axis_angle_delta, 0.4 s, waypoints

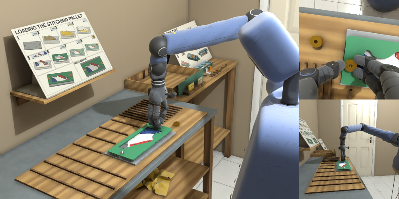R 688 -402 58, 0 1 -100, -5 100 1, 17, tips 0 -20 176, 15 20 177, -15 20 178. Base. Camera -132 906 826, 51 -77 -39, -84 -54 -3

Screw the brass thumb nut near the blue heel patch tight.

position: -0.2 0.1 0.1; rotation: 0.00 0.01 -1.00 43.8; gripper: 0.3; thumb: 0.0 0.9 -0.3; index: 0.0 -0.6 -0.2; middle: 0.0 -0.7 -0.2
base: 0.0 0.0 0.0
